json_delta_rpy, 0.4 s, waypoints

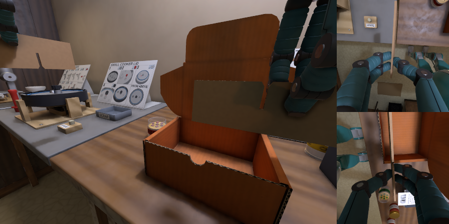R 352 -9 161, 6 0 -100, 100 0 6, 0, tips 0 -8 144, 12 7 146, -12 7 146. L 264 397 247, 10 7 -99, -1 -100 -7, 0, tips 0 6 145, 12 -7 146, -12 -8 146. Base. Head 29 17. Camera 189 45 183, 84 46 -30, 48 -88 0

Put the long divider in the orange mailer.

{"right": {"position": {"x": 1.4, "y": -0.5, "z": -0.5}, "grip": 0.01, "thumb": {"thumb_x": 0.0, "thumb_y": 14.7, "thumb_z": -8.2}, "index": {"index_x": 0.0, "index_y": -12.3, "index_z": -5.6}, "middle": {"middle_x": 0.0, "middle_y": -12.3, "middle_z": -5.5}}, "left": {"position": {"x": 0.1, "y": -0.4, "z": -0.1}, "rotation": {"roll": -0.2, "pitch": 0.0, "yaw": 0.1}, "thumb": {"thumb_x": 0.0, "thumb_y": -22.1, "thumb_z": -13.0}, "index": {"index_x": 0.0, "index_y": 19.9, "index_z": -10.9}, "middle": {"middle_x": 0.0, "middle_y": 19.4, "middle_z": -9.8}}, "base": {"forward": -5.3, "left": 33.1, "turn_left": 0.0}}
